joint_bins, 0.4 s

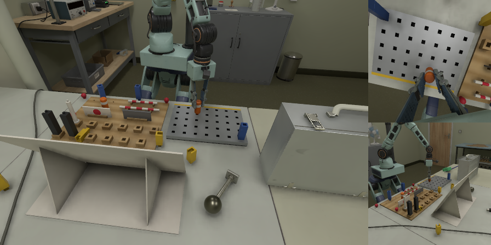R joints -32 28 11 116 -9 36 11, 358 286 83, 1 0 -100, 62 -78 1, 26. Torso joints 278. Base. Camera 1054 395 533, -76 -18 -63, -26 97 3

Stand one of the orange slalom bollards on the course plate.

127 132 127 129 127 123 129 29 128 128 128 128
